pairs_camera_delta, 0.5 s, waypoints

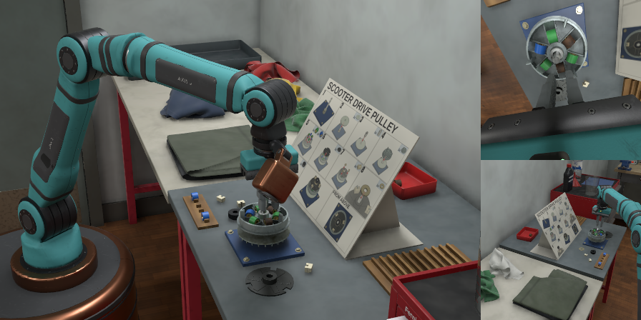R 59 92 1389, 1 91 42, 96 -13 27, 18. Base. Camera 786, -1 -91 -42

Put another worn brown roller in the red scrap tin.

position x=+0 y=+30 z=+15 rotation rx=-0.1 ry=+0.0 rz=+0.0 | base forward=+0 left=+0 turn_left=+0.0
